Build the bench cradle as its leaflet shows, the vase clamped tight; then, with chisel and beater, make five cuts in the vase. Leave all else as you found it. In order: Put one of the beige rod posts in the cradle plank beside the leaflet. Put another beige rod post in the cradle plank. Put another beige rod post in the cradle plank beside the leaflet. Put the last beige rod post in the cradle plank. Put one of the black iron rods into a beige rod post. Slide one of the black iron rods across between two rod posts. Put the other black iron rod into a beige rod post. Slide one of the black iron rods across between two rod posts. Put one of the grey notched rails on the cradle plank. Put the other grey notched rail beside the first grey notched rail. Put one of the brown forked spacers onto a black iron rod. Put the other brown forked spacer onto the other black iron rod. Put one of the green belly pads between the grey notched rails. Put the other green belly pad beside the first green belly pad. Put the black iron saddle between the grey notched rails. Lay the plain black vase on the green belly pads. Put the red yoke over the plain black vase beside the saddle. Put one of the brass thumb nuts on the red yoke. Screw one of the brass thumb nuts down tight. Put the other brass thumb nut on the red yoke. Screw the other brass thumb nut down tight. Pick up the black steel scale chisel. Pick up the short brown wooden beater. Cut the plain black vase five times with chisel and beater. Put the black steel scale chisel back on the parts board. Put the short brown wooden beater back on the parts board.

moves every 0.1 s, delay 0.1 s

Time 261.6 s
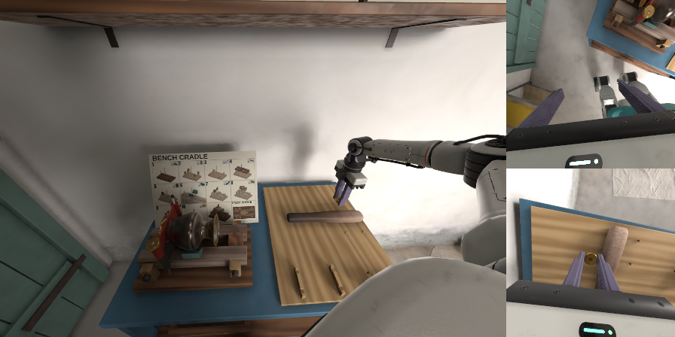C535 R591634379501600500514500401029e609541311 L420565246500600500584500554128e377518188 E467535

R469490493500470500500
R469490493500470501500
R470490493499470501500
R469490493499470500500
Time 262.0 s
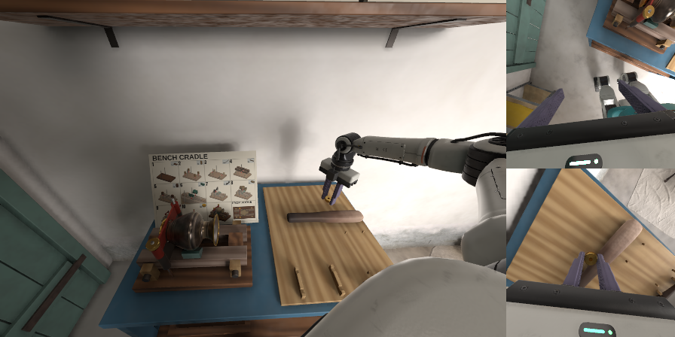C535 R578630376501600500558500418029e609540312 L420565246500600500584500554128e377518188 E467535

R469490493500470500500
R470490493500470500500e494494506 Le500501500
R470490493500470500500
R469490493500470501500
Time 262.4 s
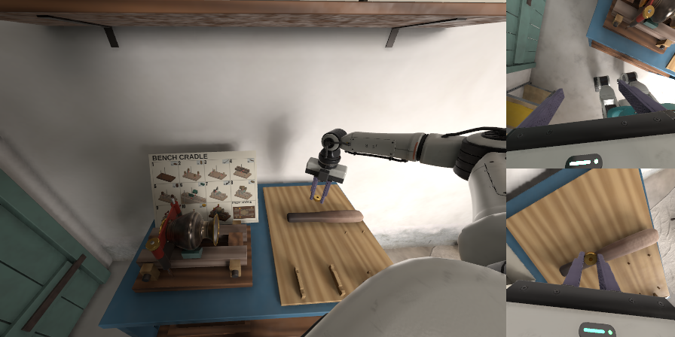C535 R565626374501600500586499449029e606539314 L420565246500600500584500554128e377518188 E467535

R469491493499470500500
R470490493499470500500
R469490493500470501500
R470490493500470501500
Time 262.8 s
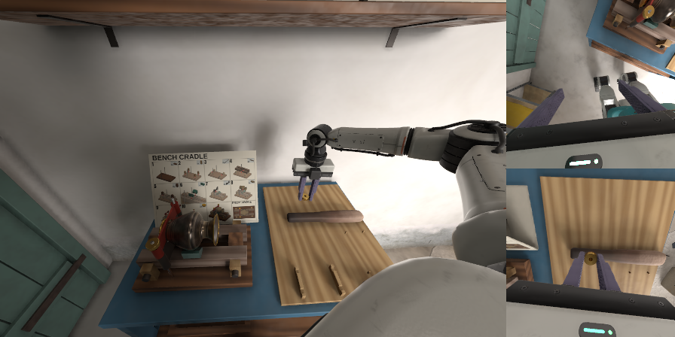C535 R550621370501600500600499499029e602537318 L420565246500600500584500554128e377518188 E467535

R470490493500470500500e487492509
R470490493500470500500
R469490493500470500500
R469490493500470500500
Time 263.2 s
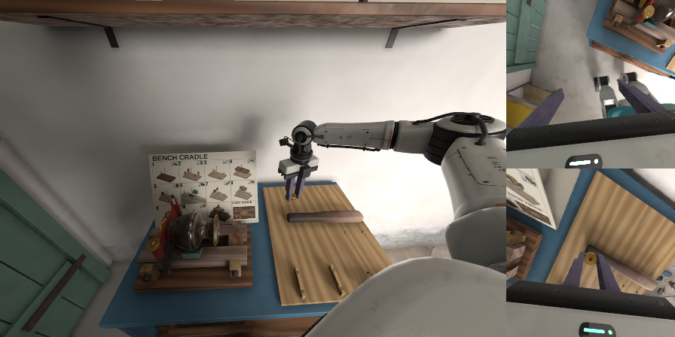C535 R537617367500600501590500545029e596535322 L420566246500600500584500554128e377518188 E467535

R470490493500470500500
R470490493499470500500
R469490493499470500500
R469490493500470501500e478492509
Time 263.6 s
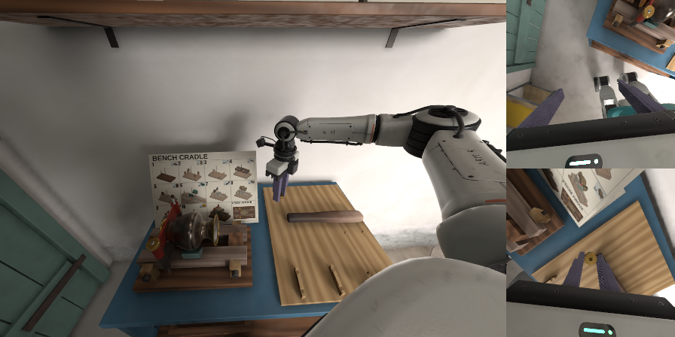C535 R524613365500600500564500577029e588533327 L420566246500600500584500554128e377518188 E467535

R470490493500470501500
R470489493500470500500
R470490493500470500500
R469491493500469500500
